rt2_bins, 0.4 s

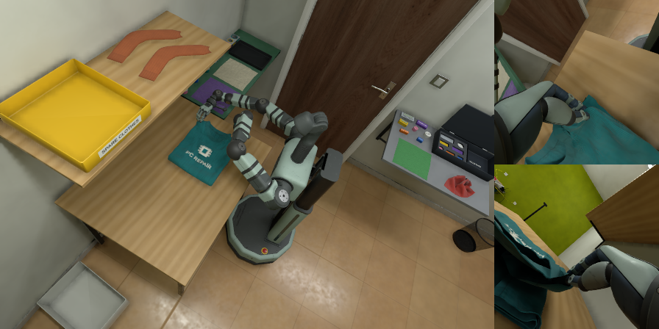R 635 -157 98, 11 70 -70, 12 69 71, 0, tips 11 31 105, 16 42 105, 2 42 106, -11 38 102. L 382 -113 103, 11 41 -91, 22 88 42, 0, tips 13 -29 106, 17 -42 105, 6 -41 107, -10 -39 103. Base. Camera 223 876 1429, 3 -55 -83, -91 -35 20

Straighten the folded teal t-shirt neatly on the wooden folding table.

0 129 126 145 125 128 128 255 128 128 128 128 128 128 128 128 128 128 128 128 127 127 145 134 126 131 255 128 128 128 128 128 128 128 128 128 128 128 128 128 128 128
